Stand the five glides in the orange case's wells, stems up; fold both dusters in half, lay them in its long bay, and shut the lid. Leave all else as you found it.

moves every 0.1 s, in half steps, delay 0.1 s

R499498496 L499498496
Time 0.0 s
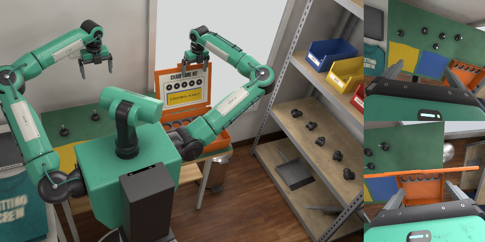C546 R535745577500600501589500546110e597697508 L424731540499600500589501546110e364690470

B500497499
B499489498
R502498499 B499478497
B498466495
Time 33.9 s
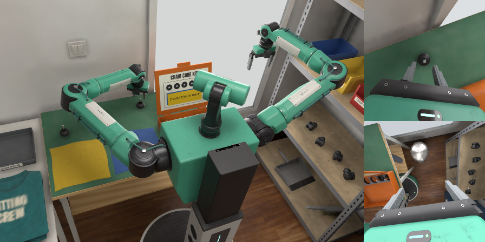C546 R621745600500600500593500538110e677697525 L467801587505596529599500485044e408729498

hold
hold
L501512502
L500528507
L499538510
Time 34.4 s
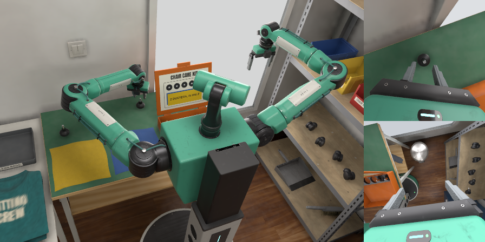C546 R621745600500600500593500538110e677697525 L467802588505595529599500485044e408730499

L501538512
L502536511
L503528508
L499518503
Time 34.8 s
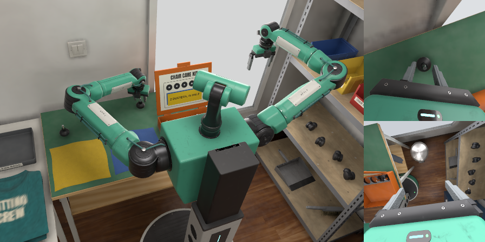C546 R621745600500600500593500538110e677697525 L467810590505596529599500484044e410734502

L498510501500500500460
L499504498500500500460
L500500500500500500460
L499500498500500500479
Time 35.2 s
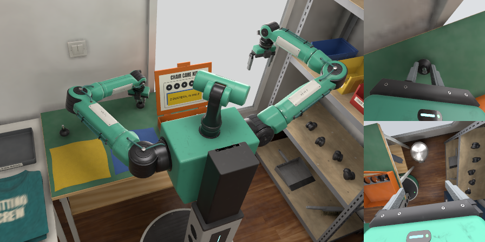C546 R621745600500600500593500538110e677697525 L467814591505596529599500484021e411736503

hold
hold
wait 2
L499474491
L497448485
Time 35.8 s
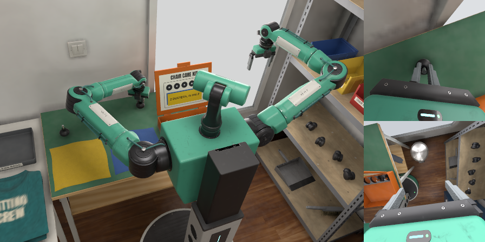C546 R621745600500600500593500538110e677697525 L467814591505596529599500484018e411736503

L495416479
L490404471e484450472
L480408456e475452459
L474430440500498500500e468462449
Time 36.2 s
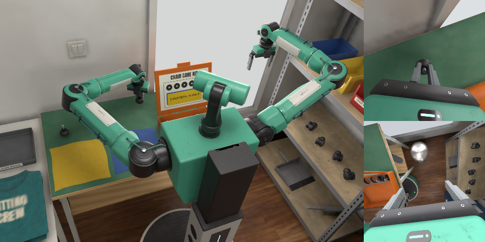C546 R621745600500600500593500538110e677697525 L467799588504596529599500485018e408728498

L490460417500496500500
L514484399500494500500
L533498391500492500500
L540500391500492500500
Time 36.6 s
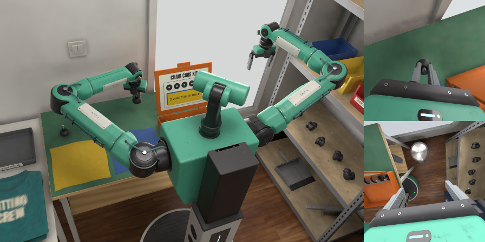C546 R620745600500600500593500538110e677697525 L465789572504595530599500487018e401722487

L541500393500492500500e489486473
L546500397500492500500e492484481
L563500407499492498500e511486509
L582500428497490499500e529484543
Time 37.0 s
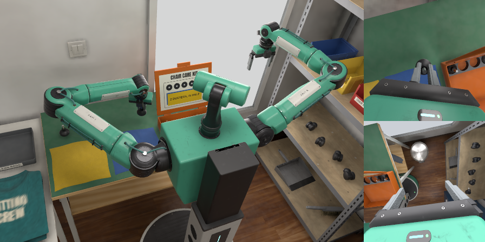C546 R621745600500600500593500538110e677697525 L474789550502595530600500493018e398719480

L598500463497490499500e557480577
L609500497500490500500e575480597
L610500520500492500500e591488603
L609498533499492498500e595490595
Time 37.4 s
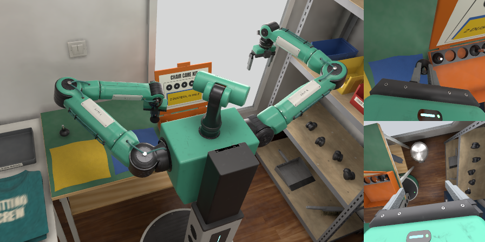C546 R621745600500600500593500538110e677697525 L493790542499596530600501501018e408715494

L607498537501492497500
L604498536502494499500
L604500536502494499500
L599506537502494499500
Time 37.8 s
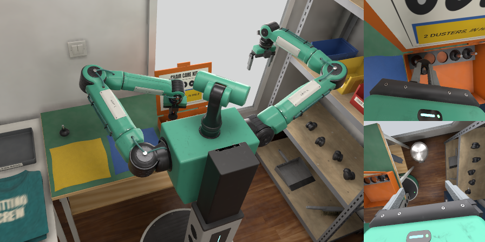C546 R621745600500600500593500538110e677697525 L515790549498596529600501506018e429714513

L577530532502494499500
L548552528
L521560520501498497500
L502552511
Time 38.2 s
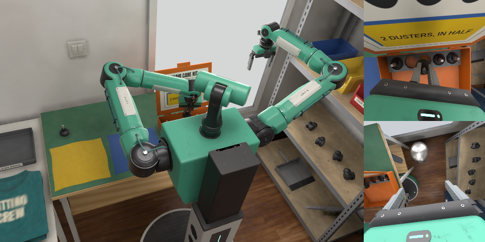C546 R621745600500600500593500538110e677697525 L532796557496596529599501510018e445718523

L495534503500500500500
L497518499
L501508497
hold
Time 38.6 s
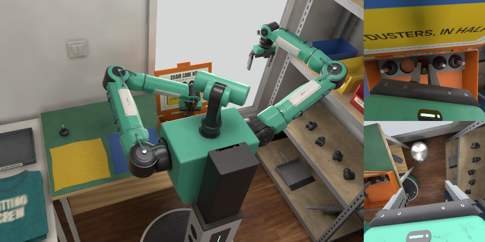C546 R620745600500600500593500538110e677697525 L532804559497596529599500510018e447723525

L498500497
hold
hold
L499498498
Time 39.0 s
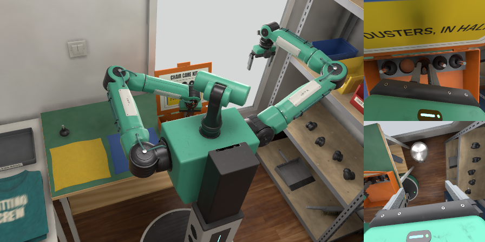C546 R621745600500600500593500538110e677697525 L533805559497596529599500510018e447724525

L499500498
L500512500
L498524501
L497530499
L499526498
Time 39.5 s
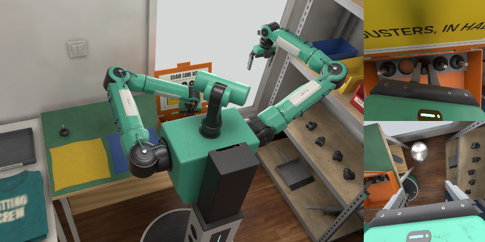C546 R621745600500600500593500538110e677697525 L533807559497596529599500510018e447725526

L501518497
L501510497
hold
L498502497500500500510
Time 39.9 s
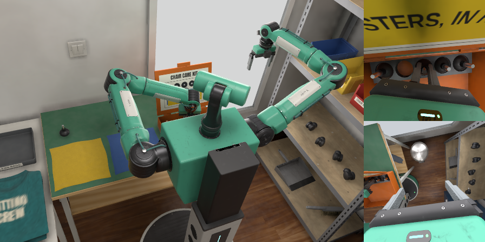C546 R621745600500600500593500538110e677697525 L533812559497596529599500510018e448728527

L498500497500500500509
hold
hold
hold
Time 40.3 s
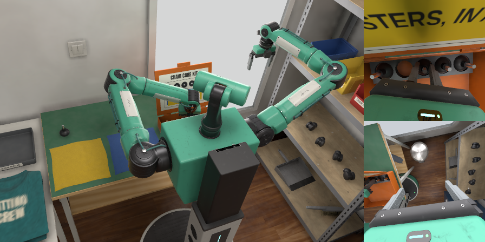C546 R621745600500600500593500538110e677697525 L532812559497596529599500510027e448728527

hold
L501474494
L501446490e497464492
L494416484502496499500
L480406477500492500505
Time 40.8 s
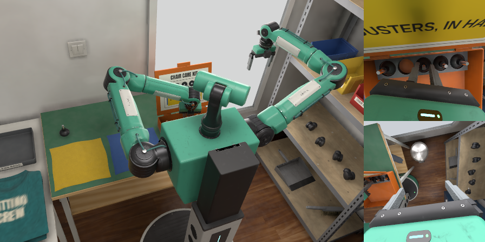C546 R621745600500600500593500538110e677697525 L533805558497596529599500511027e447725526

L447426468500484500500
L414456459500474500504
L393480456500466500500
L388492455500466500504e417486445
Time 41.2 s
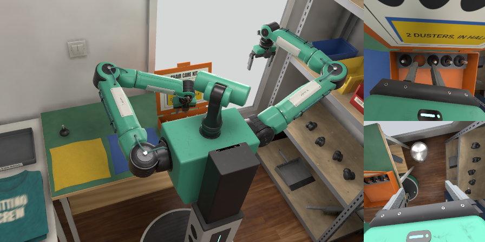C546 R621745600500600500593500538110e677697525 L520792552493595529597500525036e438715519

L389498454500466500500e419490441
L389498454498466501500e420494435
L388498459498470501500e420500428
L386498463498474501504e419504419
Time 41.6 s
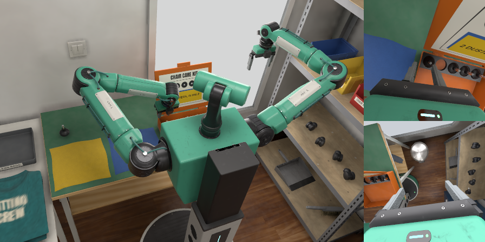C546 R621745600500600500593500538110e677697525 L497791543486596526588500547040e421713506

L385498469500480500500e418510411
L384498472500486500500e422512403
L385498476499492503500
L386498481499496503500
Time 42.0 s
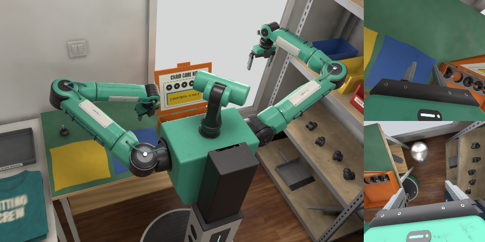C546 R620745600500600500593500538110e677697525 L474791537484596524582499558044e403714487

L385500483
L385500486e451524391
L385500486e460524394
L385498486e468524396
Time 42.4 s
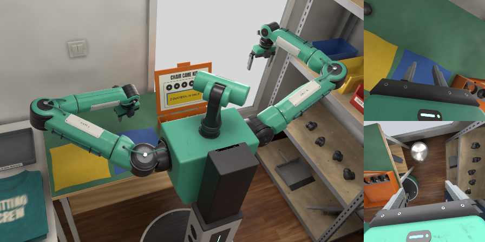C546 R621745600500600500593500538110e677697525 L450791534483596524581500559044e391719464

L386498485
L386498485
L383498484
L385498486
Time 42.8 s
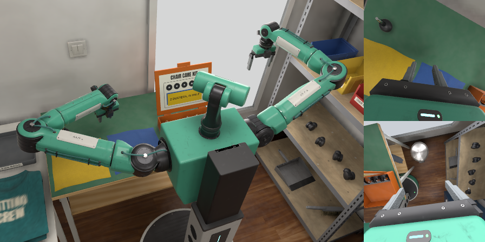C546 R620745600500600500593500538110e677697525 L426791531483596524581500558044e385725442

L386498485e497522435
L386498485e500516442
L385498486
L387502487
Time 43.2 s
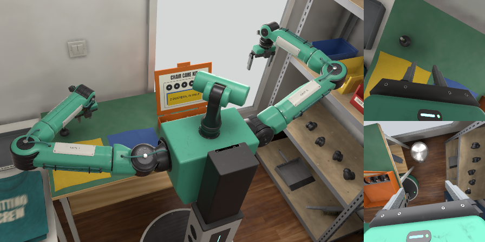C546 R620745599500600500593500538110e677697525 L402791528483596524581500558044e384731427

L391512489
L405524494
L436536502
L468540507
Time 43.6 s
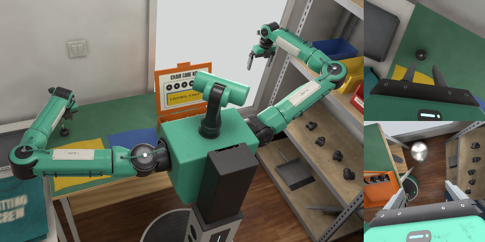C546 R620745599500600500593500538110e677697525 L381795527483596524581500558044e385735420

L490530507
L498516504
L500506500
L500504500
